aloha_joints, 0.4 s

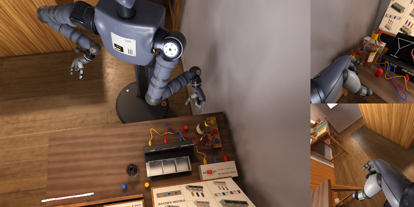R joints -15 67 -73 139 -37 -102 -145, 219 -333 164, 82 3 -57, -20 -92 -35, 53, tips 15 0 124, 15 93 125, 6 43 74, -10 40 66, -22 39 59. L joints 31 -7 147 116 42 -108 -47, 136 432 109, 70 -16 -69, -22 -97 0, 56, tips 15 2 125, 15 -95 126, 6 -44 74, -10 -40 66, -21 -39 59. Torso joints 923. Base. Camera 639 341 1350, -33 -11 -94, -36 93 2
[0.536, -0.125, 2.566, 2.028, 0.730, -1.878, -0.817, 0.59, 0.015, 0.002, 0.125, 0.015, -0.095, 0.126, 0.006, -0.044, 0.074, -0.010, -0.040, 0.066, -0.021, -0.039, 0.059, -0.267, 1.171, -1.266, 2.421, -0.642, -1.784, -2.530, 0.55, 0.015, 0.000, 0.124, 0.015, 0.093, 0.125, 0.006, 0.043, 0.074, -0.010, 0.040, 0.066, -0.022, 0.039, 0.059, 0.923, 0.000, 0.000, 0.000]

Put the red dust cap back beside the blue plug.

[0.485, -0.101, 2.571, 2.012, 0.768, -1.951, -0.783, 0.60, 0.015, 0.002, 0.125, 0.015, -0.095, 0.126, 0.006, -0.044, 0.074, -0.010, -0.040, 0.065, -0.021, -0.039, 0.059, -0.267, 1.171, -1.266, 2.421, -0.642, -1.784, -2.530, 0.55, 0.015, 0.000, 0.124, 0.015, 0.093, 0.125, 0.006, 0.043, 0.074, -0.010, 0.040, 0.066, -0.021, 0.039, 0.059, 0.923, 0.000, 0.000, 0.000]
